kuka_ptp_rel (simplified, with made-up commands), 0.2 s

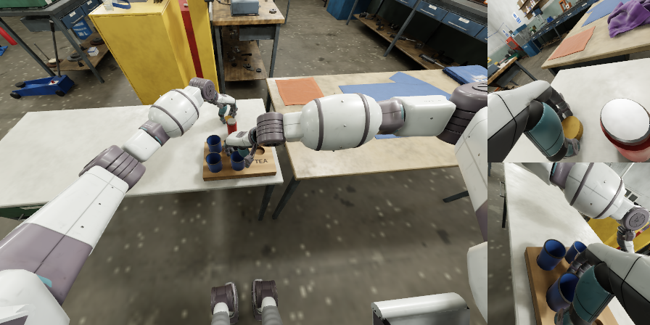R joints 99 46 -103 124 42 -49 49, 573 -19 882, 0 0 -100, 71 71 0, 78, tips 21 9 153, 30 107 154, 5 107 154. L joints 76 18 -55 64 57 -57 -13, 894 14 822, 0 1 -100, -71 70 0, 43, tips 22 -25 153, 30 -90 154, 5 -86 155. Torso joints 491. Base. Camera 179 -6 1444, 55 -5 -84, -9 -100 0

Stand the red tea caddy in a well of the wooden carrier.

R: GRIP(78.5)
L: GRIP(27.7)
